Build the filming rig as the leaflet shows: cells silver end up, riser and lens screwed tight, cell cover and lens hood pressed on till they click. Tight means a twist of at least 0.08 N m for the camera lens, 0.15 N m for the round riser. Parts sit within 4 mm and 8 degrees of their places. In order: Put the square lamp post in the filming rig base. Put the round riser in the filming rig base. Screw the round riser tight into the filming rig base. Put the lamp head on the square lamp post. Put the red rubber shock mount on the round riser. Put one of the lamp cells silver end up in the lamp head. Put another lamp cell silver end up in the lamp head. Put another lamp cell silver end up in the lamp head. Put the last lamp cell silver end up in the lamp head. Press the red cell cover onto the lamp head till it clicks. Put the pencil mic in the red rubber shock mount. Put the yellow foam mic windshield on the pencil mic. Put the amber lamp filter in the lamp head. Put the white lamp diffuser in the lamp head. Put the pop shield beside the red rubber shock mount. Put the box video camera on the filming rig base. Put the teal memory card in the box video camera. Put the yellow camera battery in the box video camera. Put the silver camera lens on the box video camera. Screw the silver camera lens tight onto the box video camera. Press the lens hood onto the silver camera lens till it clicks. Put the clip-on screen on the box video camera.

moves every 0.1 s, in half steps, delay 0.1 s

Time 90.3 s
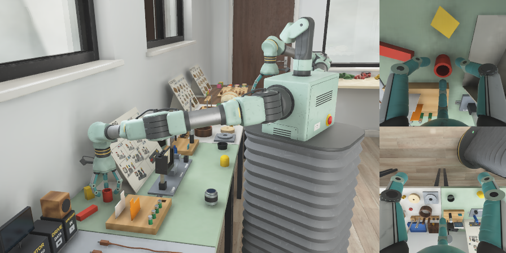C518 R605591675500600500430500428142t500418647i571541647m429541647e672556674 L413660541500600500472500596057t500536646i532482646m469482647e471583504

L504504498t500495500i496502500
Lt500495500i496502500m505503500
Lt500495500i496502500m505503500
Lt500495500i496502500m505503500
Lt500495500i496502500m505503500
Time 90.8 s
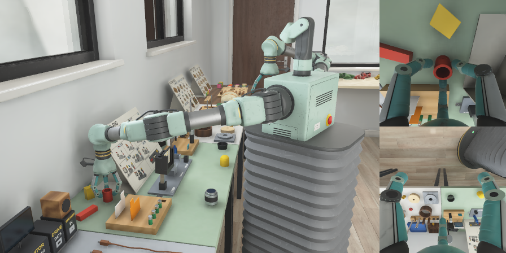C518 R605591675500600500430500428142t500418647i571541647m429541647e672556674 L413661541500600500472500596040t500527646i526485646m476486647e471583504

Lt500496500i496502500m505503500
Lt500501500i496502500m505503500
L502492498t500501500i496502500m500500499
L502484498t500498500i499500500m503501499
L502476500t500491497i492504496m510506495
